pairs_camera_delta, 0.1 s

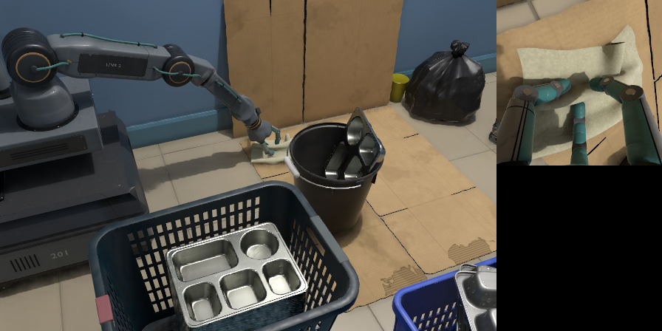R 87 -74 1829, 44 50 75, 79 18 -58, 32, tips 0 -22 146, 21 12 147, -22 13 146. Camera 1173, 0 -75 -66

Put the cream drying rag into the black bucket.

position x=-2 y=+2 z=+0 grip=-9 thumb thumb_x=+0 thumb_y=+5 thumb_z=+0 index index_x=-5 index_y=-3 index_z=+0 middle middle_x=+4 middle_y=-3 middle_z=+0
